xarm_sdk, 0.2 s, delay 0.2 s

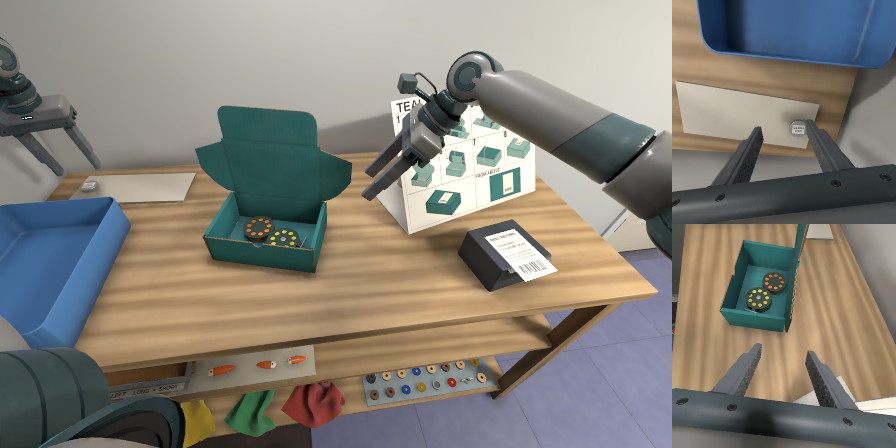R 636 185 144, -14 54 -83, 97 26 0, 70. L 450 865 109, 14 12 -98, -71 70 -1, 68. Base. Head 24 44. Camera 130 49 530, 66 28 -70, 40 -92 1
right.set_servo_cartesian([636.0, 185.4, 144.1, 179.9, -33.9, 104.8])
right.set_gripper_position(466)
left.set_servo_cartesian([450.1, 864.9, 108.9, -179.2, 10.7, -134.5])
left.set_gripper_position(451)
base.move(0.0, 0.0, 0.0)
head.move(23.6, 44.2)

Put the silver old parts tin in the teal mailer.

right.set_servo_cartesian([635.9, 185.3, 144.2, 180.0, -33.9, 104.9])
left.set_servo_cartesian([467.0, 921.9, 99.4, -179.7, 12.0, -132.8])
base.move(0.1, 0.0, 0.0)
head.move(23.7, 44.1)
